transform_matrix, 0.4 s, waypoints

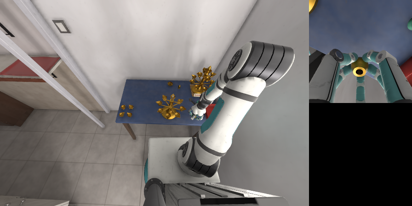R 400 -159 56, 0 0 -100, -39 -92 0, 30, tips 0 -22 147, 19 -7 146, 12 18 147, -15 20 146, -23 -7 147. Base. Camera 13 185 846, 55 -1 -84, -1 -100 0
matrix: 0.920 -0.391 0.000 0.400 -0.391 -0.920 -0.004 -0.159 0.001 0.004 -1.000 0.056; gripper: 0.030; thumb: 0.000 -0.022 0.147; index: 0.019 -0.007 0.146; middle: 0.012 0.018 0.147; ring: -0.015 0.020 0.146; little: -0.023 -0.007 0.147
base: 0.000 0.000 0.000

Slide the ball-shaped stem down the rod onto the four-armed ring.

matrix: 0.929 -0.371 -0.005 0.411 -0.371 -0.929 0.006 -0.124 -0.006 -0.003 -1.000 0.208; gripper: 0.016; thumb: 0.000 -0.006 0.139; index: 0.000 0.001 0.134; middle: -0.001 -0.001 0.134; ring: -0.002 0.002 0.135; little: -0.002 -0.001 0.135
